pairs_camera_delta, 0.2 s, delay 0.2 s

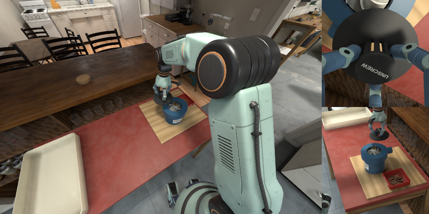R 13 -78 686, -2 63 78, -79 47 -40, 43, tips 0 -29 146, 25 15 146, -26 15 146. Base. Camera 731, 0 -63 -78

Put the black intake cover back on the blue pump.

position x=+76 y=+17 z=-5 rotation rx=+0.7 ry=-27.6 rz=-34.6 grip=-15 thumb thumb_x=+0 thumb_y=+25 thumb_z=-11 index index_x=-29 index_y=-20 index_z=-18 middle middle_x=+32 middle_y=-17 middle_z=-19 | base forward=+0 left=+0 turn_left=+0.0
